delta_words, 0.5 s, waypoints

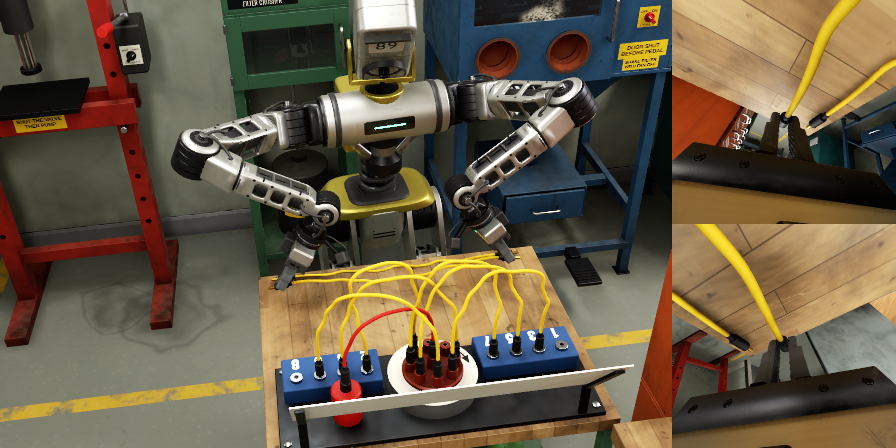R -182 1119 1354, -51 86 -8, -9 -14 -99, 14. L 317 1115 1410, 51 86 3, -30 14 94, 14. Base. Camera 1168, -3 58 81, 100 6 0

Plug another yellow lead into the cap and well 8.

R right 6 up 41 near 91 tipnear 14 cw 16 tipright 24 close 14 L left 34 up 53 near 91 tipnear 18 ccw 16 tipleft 21 close 14
